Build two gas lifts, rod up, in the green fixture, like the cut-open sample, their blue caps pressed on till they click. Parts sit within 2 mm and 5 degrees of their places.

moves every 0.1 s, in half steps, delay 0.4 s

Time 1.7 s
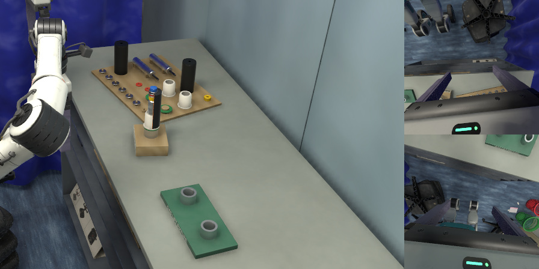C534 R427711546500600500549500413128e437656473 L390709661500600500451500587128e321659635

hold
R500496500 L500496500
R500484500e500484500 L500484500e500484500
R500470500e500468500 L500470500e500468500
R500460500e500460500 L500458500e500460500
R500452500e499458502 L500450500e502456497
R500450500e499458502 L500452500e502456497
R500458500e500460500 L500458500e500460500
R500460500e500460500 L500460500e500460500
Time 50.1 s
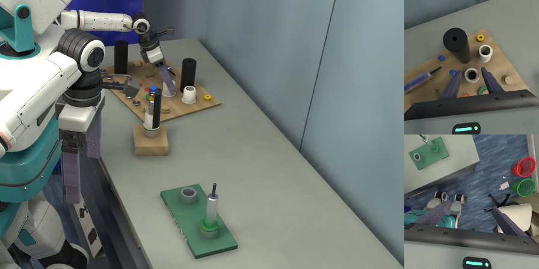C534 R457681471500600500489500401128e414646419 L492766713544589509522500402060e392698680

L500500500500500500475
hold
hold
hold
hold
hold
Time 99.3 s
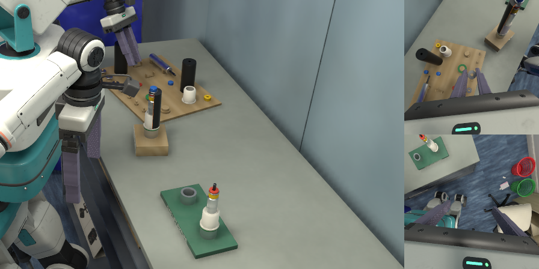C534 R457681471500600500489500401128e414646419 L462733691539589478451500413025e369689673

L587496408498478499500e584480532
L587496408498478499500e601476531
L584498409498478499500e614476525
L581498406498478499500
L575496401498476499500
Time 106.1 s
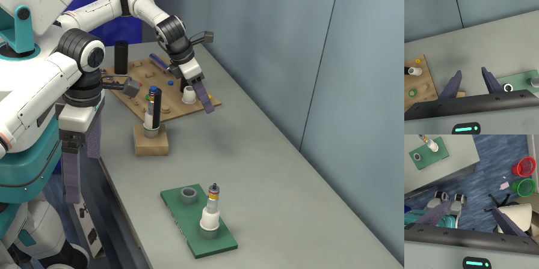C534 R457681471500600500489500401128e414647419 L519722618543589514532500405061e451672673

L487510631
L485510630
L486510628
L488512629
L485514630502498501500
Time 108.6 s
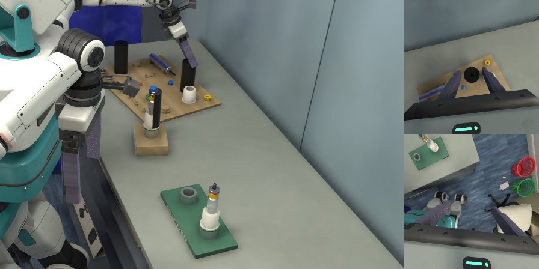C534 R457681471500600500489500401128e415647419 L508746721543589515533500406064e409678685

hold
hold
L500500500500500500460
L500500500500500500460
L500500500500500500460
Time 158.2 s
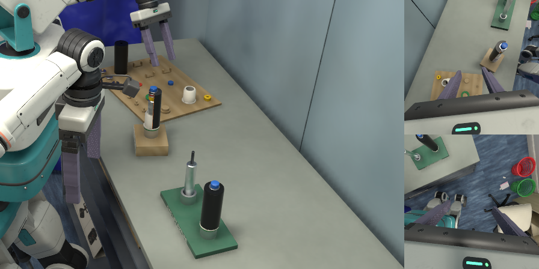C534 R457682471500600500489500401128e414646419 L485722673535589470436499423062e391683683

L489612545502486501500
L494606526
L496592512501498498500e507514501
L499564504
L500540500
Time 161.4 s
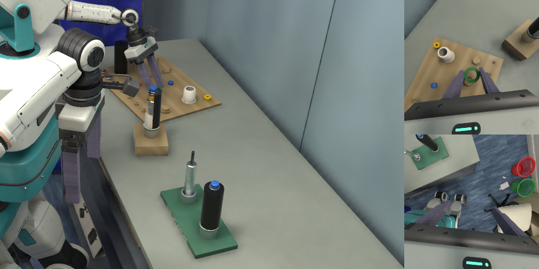C534 R457681471500600500489500401128e414646419 L481758690541589481458501409047e383688680

L582468402498498499500e590480516
L581470401498496499500e595480510
L574470396498496499500
L564468390
L542466385498498499500
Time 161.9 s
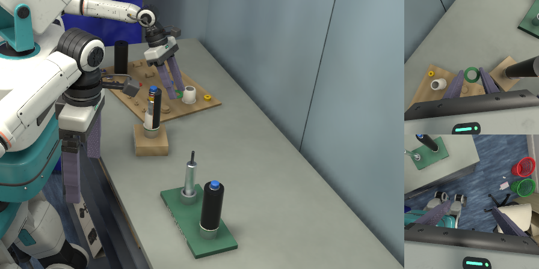C534 R457681471500600500489500401128e414646419 L503744660541589482459500409047e401683685

L522458381498496499500
L500454379
L487454379500498500500
L480456378500498500500
L476458377497498500500e581458457
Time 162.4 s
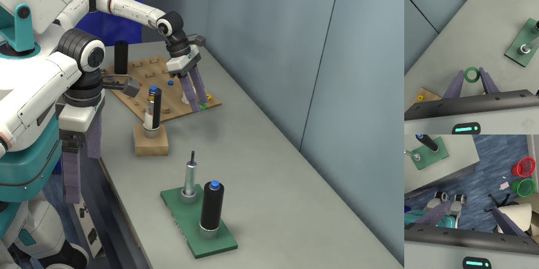C534 R457682471500600500489500401128e414646419 L517736632542589483462500408047e423677684

L479462377497498500500
L484468377499498502500
L494482374499498502500
L505498380
L507526408
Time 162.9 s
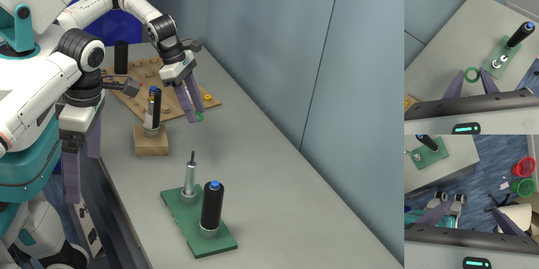C534 R457682471500600500489500401128e414646419 L512724598543589484464501407047e445669676

L508548442e540506450
L506556474
L501554493
L499548502
L500536503
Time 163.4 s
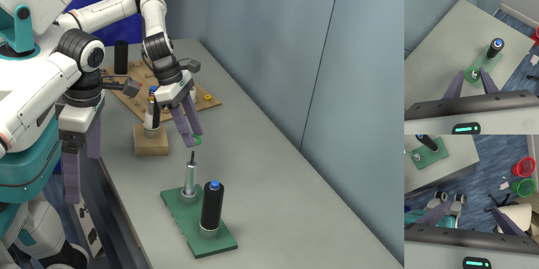C534 R457682471500600500489500401128e414646419 L512724568542589485465501406047e469660653

L500520500
hold
L500500500
hold
hold
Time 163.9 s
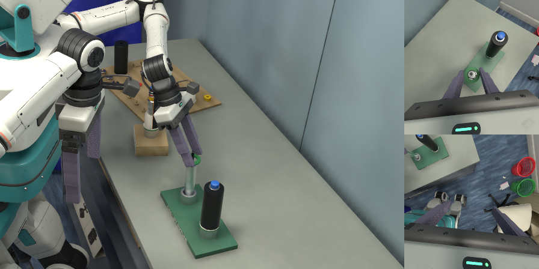C534 R457681471500600500489500401128e414646419 L513737566542589484465500406047e473666650

L503502500
L504506501
L503512503
L502516501
L500524500
L500534500
L500546500e506518492
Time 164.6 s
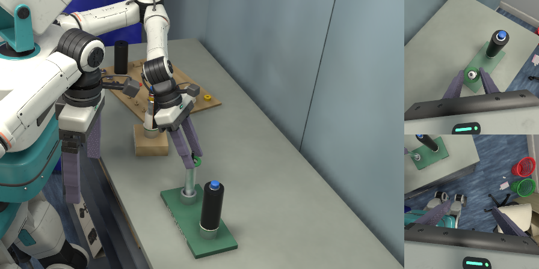C534 R457681471500600500489500401128e414646419 L513738566542589484465500406047e473667650

L500558500e508522491
L500562500
L500562500
L500554500
L500544500
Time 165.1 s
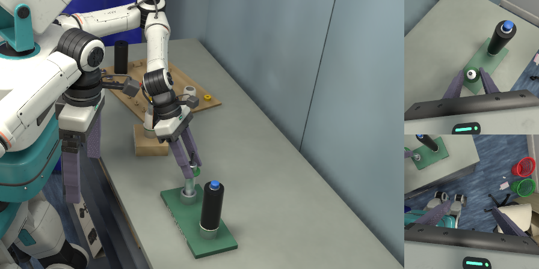C534 R457681471500600500489500401128e414646419 L513749566542589484465500406047e474672649

L500530500
L499518502
L499508502
L500504500
hold
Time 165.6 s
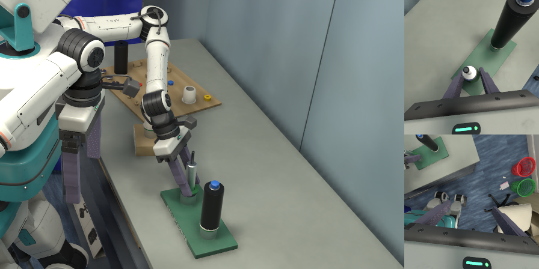C534 R457682471500600500489500401128e414646419 L513763566542589484465500406047e475679648

hold
hold
L500500500500500500515
hold
hold
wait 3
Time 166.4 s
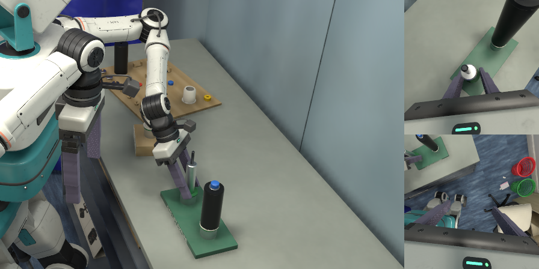C534 R457681471500600500489500401128e414646419 L513764566543589484465500406047e475680648

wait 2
L500482500
L500458500e499472504
L500432500e495458506
L500414500e492452509
L500394503e487448513
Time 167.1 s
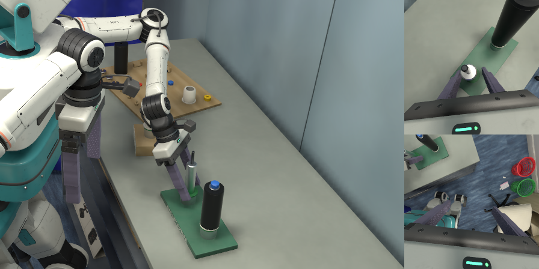C534 R457681471500600500489500401128e414646419 L513764566543589484465500406062e475680648

L501378511e480438515
L498376524502498501500
L500382538
L500406567500498500500
L500434595500498500497
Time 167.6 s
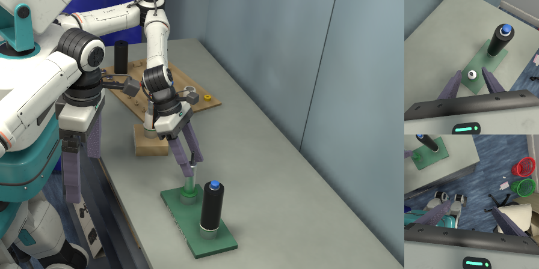C534 R457682471500600500489500401128e414646419 L513737567543589484465500406062e472666651

L498472617500498500500
L498502627e406534578
L498520630502496501500e402542570
L498524630e399542557
L498530630
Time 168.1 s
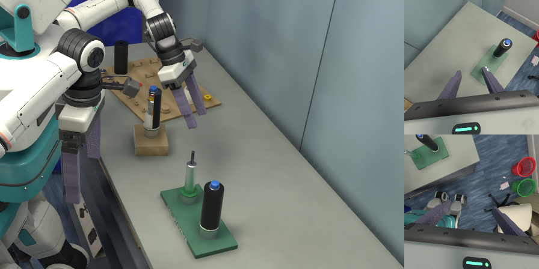C534 R457681471500600500489500401128e414646419 L513714585543589485466500406062e460660663

L498530627500496500500
L498534627
L498534627503498500500
L498536627503498500500
L499538625
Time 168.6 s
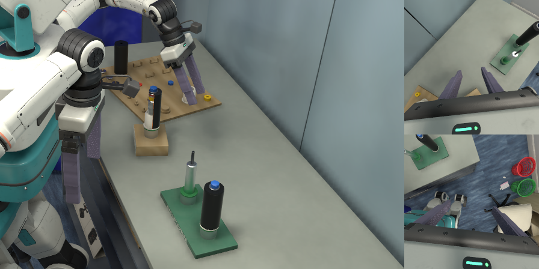C534 R457682471500600500489500401128e414646419 L512721625543589485469499405059e427674683

L497542624502498501500e456518500
L497542624e467518499
L499544622501498498500
L498550620
L497554618503498500500
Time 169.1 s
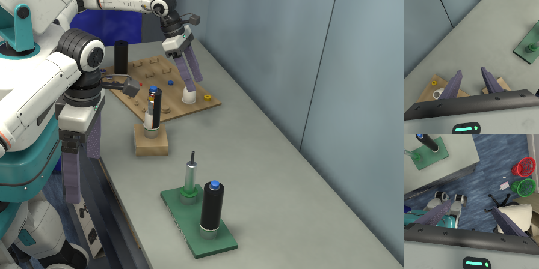C534 R457681471500600500489500401128e414646419 L512731656543589486470499405059e411680685

L498556614
L498556594
L499554571
L498546540
L500536513
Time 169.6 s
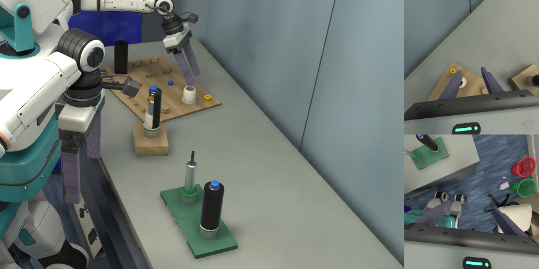C534 R457681471500600500489500401128e414646419 L511744690544589486472499404059e407682685

L502522501
L501510498
hold
L500500500
hold
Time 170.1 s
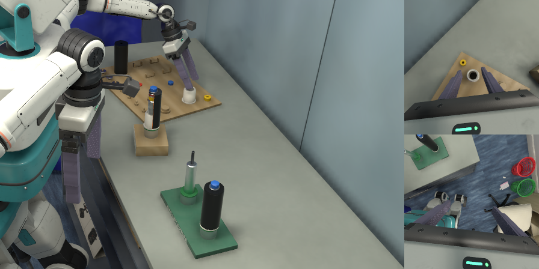C534 R457681471500600500489500401128e414646419 L511757703544589487472500404059e412680685

hold
L497518500
L497536500
L499544502
L500542500
L500530500
L497520500
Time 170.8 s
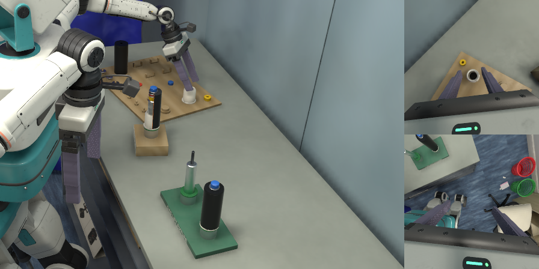C534 R457681471500600500489500401128e414646419 L510760703544589487472500404059e414680685

hold
L501502498
hold
L500500500500498500475
hold
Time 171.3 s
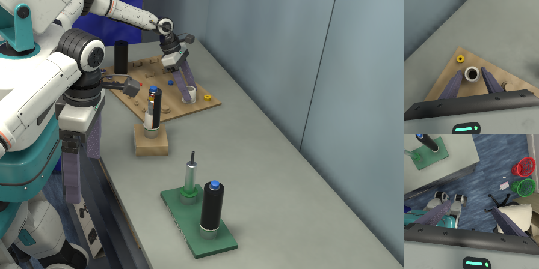C534 R457681471500600500489500401128e414646419 L510769703544589487472500404059e416680685

hold
hold
hold
hold
hold
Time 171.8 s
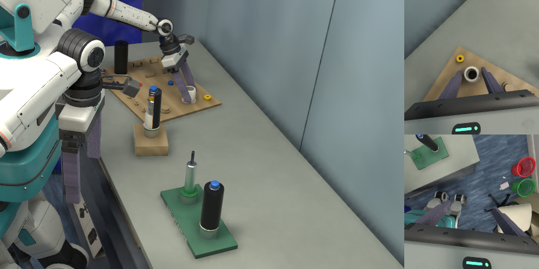C534 R457681471500600500489500401128e414646419 L510769703544589488473500404059e416680685

L500500500500502500492
hold
hold
L501482493
L501464483
L501446457
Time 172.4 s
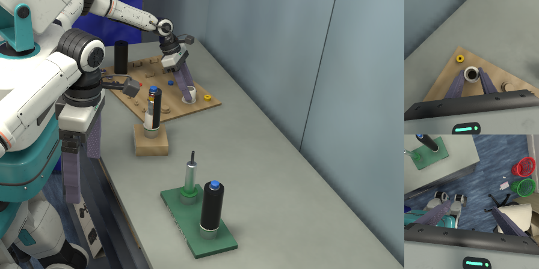C534 R457681471500600500489500401128e414646419 L510769703544589487472500404042e416680685

L501434429e460510501
L503430407e469510500
L503432394499502502500e480506499
L503436389
L504442384497504500500
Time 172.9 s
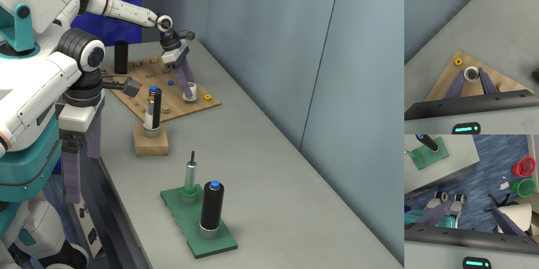C534 R457681471500600500489500401128e414646419 L510760696544589488472501404042e409681685

L503446382
L502448380
L503452379499504502500
L503454379
L503456379
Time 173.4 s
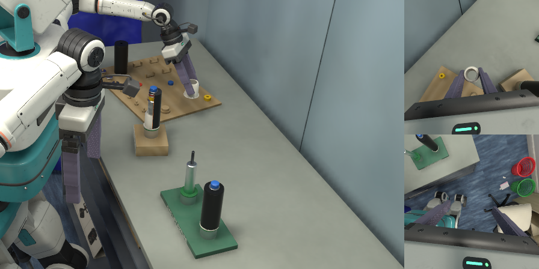C534 R457681471500600500489500401128e414646419 L511742666544589487470501405042e408681685

L503458376498502499500
L503460376498504499500
L503462376e590462472
L503464376499502502500e597454463
L503464376499502502500e600452450
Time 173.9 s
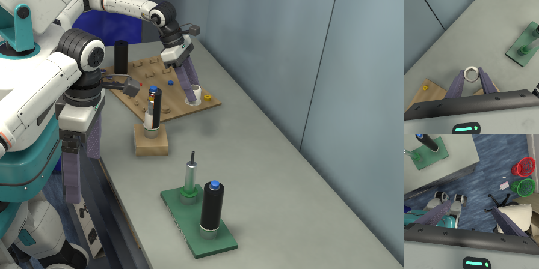C534 R457681471500600500489500401128e414646419 L512729632543589486468501405042e424676684

L502470373497502500500
L505474373498502499500
L504488374
L502502383e579472412
L501528413497502500500e554488433
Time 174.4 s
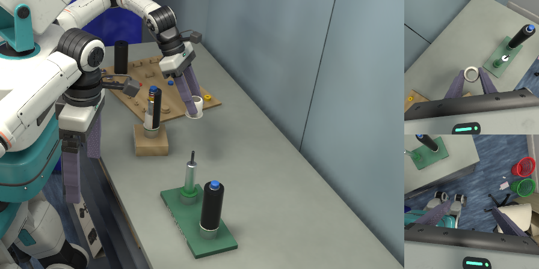C534 R457681471500600500489500401128e414646419 L512719597542589485466501406042e451664671

L500548446
L500554477
L499554494
L500546500
L502534501
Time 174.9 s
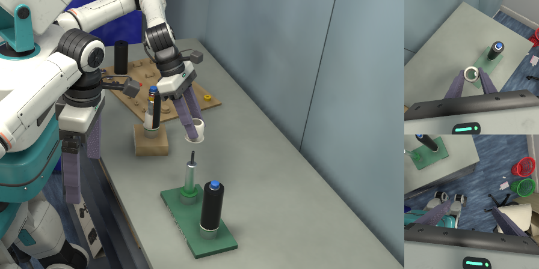C534 R457682471500600500489500401128e414646419 L513719569542589485466501406042e469658653

L500518500
hold
hold
hold
L499504502
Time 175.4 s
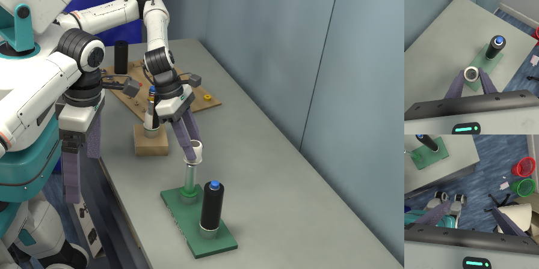C534 R457681471500600500489500401128e414646419 L513732566542589484465500406042e472665651

L497508500
L498512499
L500516500
L500524500
L500534500
L500546500
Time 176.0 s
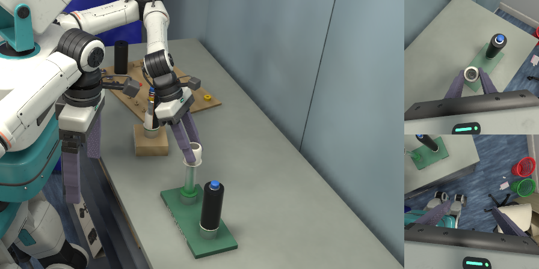C534 R457681471500600500489500401128e414646419 L513733566542589484465500406042e472665651

L500556500e505524497
L500560500e506522492
L500558500
L500550500
L500540500
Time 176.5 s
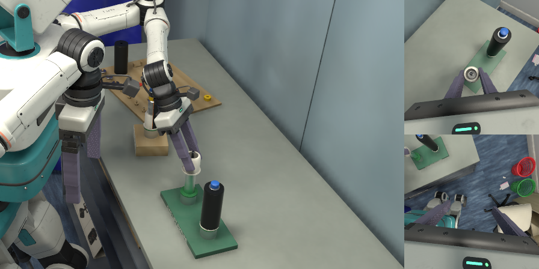C534 R457681471500600500489500401128e414646419 L513744566542589484465500406042e473671650

L500528500
L500518500
hold
L499502502
hold
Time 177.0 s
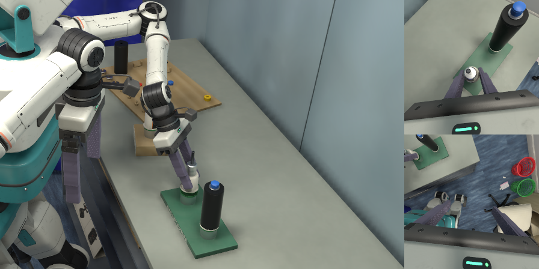C534 R457681471500600500489500401128e414647419 L513757566542589484465500406042e475676649

hold
L500502500502500501515
hold
L500502500500500500500
hold
hold
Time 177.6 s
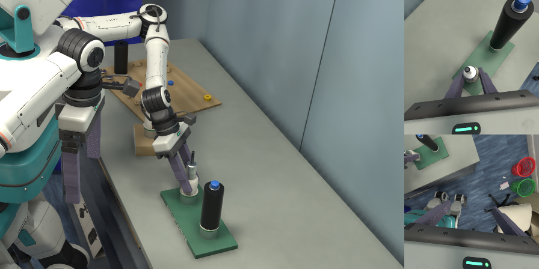C534 R457681471500600500489500401128e414647419 L513759566543589484465500406042e475678649

hold
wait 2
L488486506
L473470514
L462454528
L459444547e460464553
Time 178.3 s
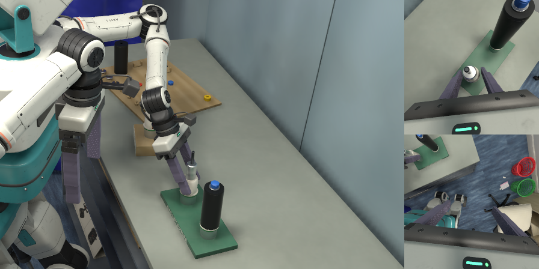C534 R457681471500600500489500401128e414647419 L513759566542589484465500406057e475678649

L477448579
L503462611502500501497
L524476623
L540482622500498500500
L548486622
